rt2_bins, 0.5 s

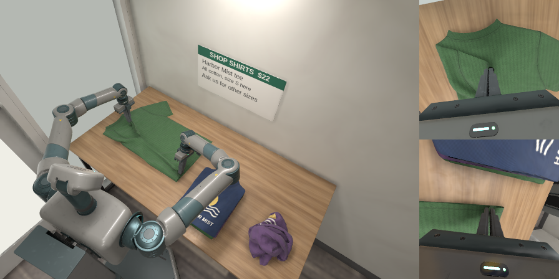R 552 -79 38, -32 6 -95, -93 16 32, 5. L 740 425 73, 0 0 -100, 98 -18 0, 2. Base. Camera -102 -517 1319, 58 24 -78, 42 -91 4

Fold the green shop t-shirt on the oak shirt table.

0 129 128 123 129 131 128 243 132 127 111 128 128 128 255 128 128 128
